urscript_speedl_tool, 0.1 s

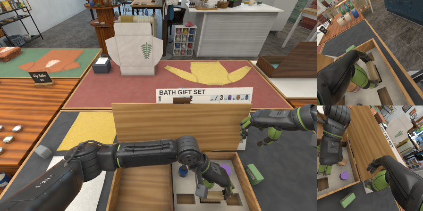R 308 408 276, -1 100 1, -70 -1 71, 30, tips 15 24 124, 24 70 126, 6 69 125, -10 40 66, -21 39 59. L 183 561 156, -1 97 -23, -100 -1 0, 64, tips 15 -7 125, 23 -86 126, 6 -86 125, -10 -43 56, -22 -42 51. Base. Head 0 43. Camera 640, 0 68 73, 100 0 0

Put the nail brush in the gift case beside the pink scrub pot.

speedl(in_tool([0.000, 0.000, 0.000, 0.00, 0.00, 0.00]), a=5) # right
rq_move(173) # right
set_thumb([0.000, 0.000, 0.000]) # right
set_index([0.000, 0.000, 0.000]) # right
set_middle([0.000, 0.000, 0.000]) # right
set_ring([0.000, 0.000, 0.000]) # right
set_little([0.000, 0.000, 0.000]) # right
speedl(in_tool([-0.002, -0.001, 0.021, 0.00, 0.00, 0.00]), a=5) # left
rq_move(123) # left
set_thumb([0.000, 0.000, 0.000]) # left
set_index([0.000, 0.000, 0.000]) # left
set_middle([0.000, 0.000, 0.000]) # left
set_ring([0.000, 0.000, 0.000]) # left
set_little([0.000, 0.000, 0.000]) # left
set_base([0.000, 0.000, 0.00])
set_head([0.00, 0.00])
